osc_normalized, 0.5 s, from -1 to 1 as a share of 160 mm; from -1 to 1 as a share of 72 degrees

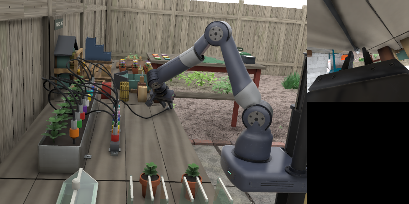R 376 -337 23, -39 -59 -70, 83 -55 0, 29. Base. Camera 626 1259 472, -11 -96 -26, -99 9 7

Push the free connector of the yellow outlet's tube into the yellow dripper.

[-0.011, -0.011, -0.045, 0.000, 0.000, 0.000, 0.47, 0.000, 0.000, 0.000]
